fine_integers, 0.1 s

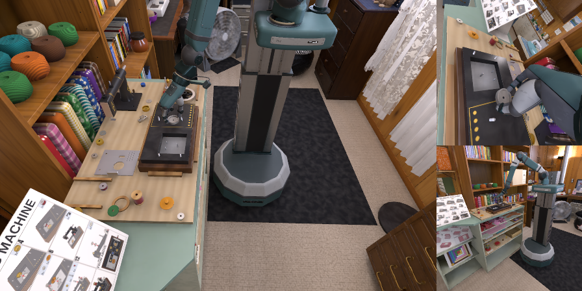R 408 -423 995, -5 -3 -100, 68 -73 -1, 23, tips 17 20 125, 14 72 126, 6 45 63. Base. Camera 1076 -255 1606, -66 0 -75, -2 100 2
40794,-42333,99511,29113,11437,-940,2323,1695,2003,12479,1418,7167,12571,607,4485,6285,0,0,0

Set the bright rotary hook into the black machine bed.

45279,-41035,99504,28533,12537,-928,775,1671,3030,12294,1558,6113,12389,606,4487,6275,1,0,0
